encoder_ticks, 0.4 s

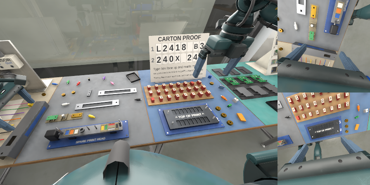R joints 109 67 -87 109 -76 107 -135, 400 -319 1074, 0 0 -100, 0 -100 0, 110. L joints 96 77 -92 108 92 -94 -61, 402 390 962, -1 0 -100, -100 3 1, 110. Torso joints 371. Base. Head -8 45. Camera 111 -12 1301, 70 -10 -71, -14 -99 0
3286,2809,1060,3292,1186,3261,510,110,3135,2929,1003,3281,3099,984,1359,110,371,0,0,2048,1956,2560

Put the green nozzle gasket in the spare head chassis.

3286,2810,1060,3293,1186,3261,510,110,3135,2930,1003,3283,3099,984,1359,110,371,9,-9,2051,1956,2560
